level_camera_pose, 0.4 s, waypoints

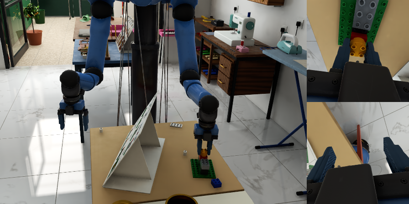R -330 673 1202, 0 100 0, -100 0 7, 94. L 235 743 1137, 0 100 0, -100 0 1, 30. Base. Camera 825, 1 41 91, 100 -2 0
R418668551500600500400500507094 L559686534500600500400500501030 B500500500

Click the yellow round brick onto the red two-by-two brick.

R418668550 L559686534500600500400500501047
